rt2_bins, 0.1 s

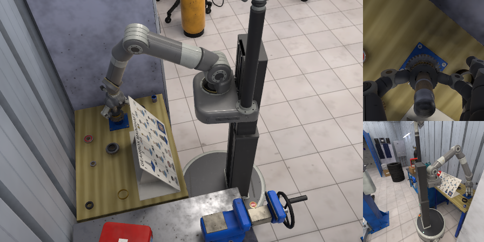R 614 -137 93, 17 -17 -97, -71 -70 0, 48, tips 0 -37 159, 30 94 176, 0 34 160, -30 99 175. Base. Camera 199 1192 1513, 2 -65 -76, -100 3 -6

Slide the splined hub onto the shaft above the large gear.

0 128 128 125 128 128 128 200 128 128 128 128 128 128 128 128 128 128 128 128 128 128 128
